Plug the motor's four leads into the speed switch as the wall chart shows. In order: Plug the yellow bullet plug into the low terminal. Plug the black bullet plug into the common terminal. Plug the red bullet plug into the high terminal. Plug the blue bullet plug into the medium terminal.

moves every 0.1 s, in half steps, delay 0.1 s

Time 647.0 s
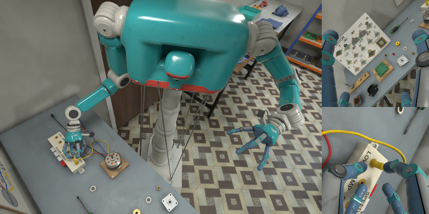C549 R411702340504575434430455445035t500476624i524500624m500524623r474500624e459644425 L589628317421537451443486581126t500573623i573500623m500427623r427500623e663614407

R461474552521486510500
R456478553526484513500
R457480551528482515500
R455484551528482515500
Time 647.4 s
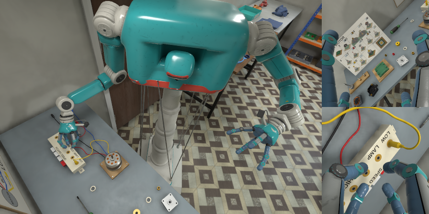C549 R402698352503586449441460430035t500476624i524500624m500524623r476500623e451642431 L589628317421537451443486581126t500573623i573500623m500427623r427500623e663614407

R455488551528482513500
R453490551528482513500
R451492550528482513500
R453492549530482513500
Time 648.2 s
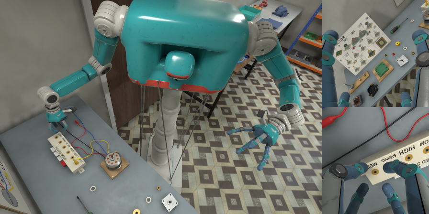C549 R382696373492599486467485407035t500476624i524500624m500524623r476500623e433636436 L589628317421537451443486581126t500573623i573500623m500427623r427500623e663614407

R451502548528482513500
R451504546528482515500
R451506546528482515500
R451508546528484513500
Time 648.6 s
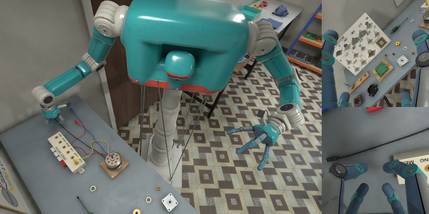C549 R371697384482598506481502402035t500476624i524500624m500524623r476500623e426632437 L589628317421537451443486581126t500573623i573500623m500427623r427500623e663614407

R451510546528484513500
R456512543528482515500
R461516536528482515500
R471516527528484513500
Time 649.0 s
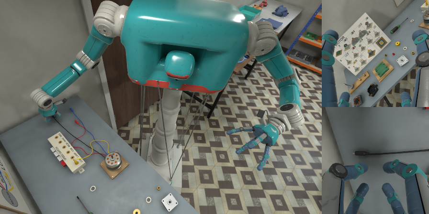C549 R360700395469591525493524403035t500476624i524500624m500524623r476500623e419628436 L589628317421537451443486581126t500573623i573500623m500427623r427500623e663614407

R483516517524484512500
R490514508519488509500
R498506502509494506500
R500500500
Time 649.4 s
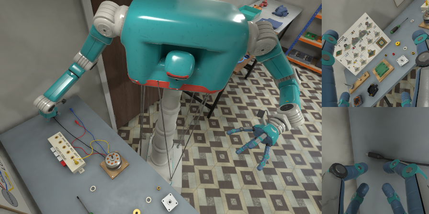C549 R357703397460585534499537407035t500476624i524500624m500524623r476500623e418628433 L589628317421537451443486581126t500573623i573500623m500427623r427500623e663614407

hold
hold
hold
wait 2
R502498502
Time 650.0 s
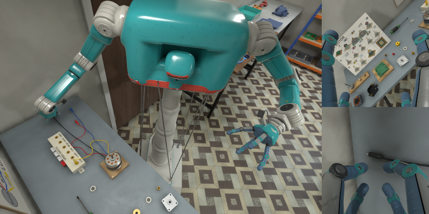C549 R357703397460585534499537407035t500476624i524500624m500524623r476500623e418629433 L589628317421537451443486581126t500573623i573500623m500427623r427500623e663614407

hold
hold
hold
R490502510504500503500
R482508519505502505500
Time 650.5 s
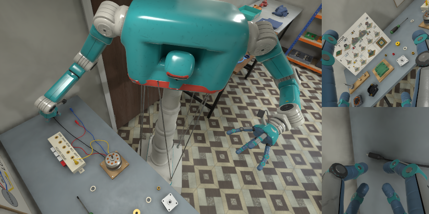C549 R357704398459585534499537407035t500476624i524500624m500524623r476500623e418628433 L589628317421537451443486581126t500573623i573500623m500427623r427500623e663614407

R479516525507502507500
R479522527508502510500
R479528525510504512500
R484532520510504512500
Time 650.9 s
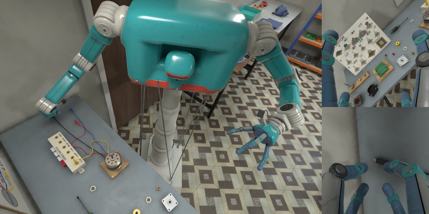C549 R352708403455580540495543410035t500476624i524500624m500524623r476500623e417629429 L589628317421537451443486581126t500573623i573500623m500427623r427500623e663614407

R492534513508502510500
R497534508507502507500
R500524502
R500514500t500505500i495500500m500496500r504500500
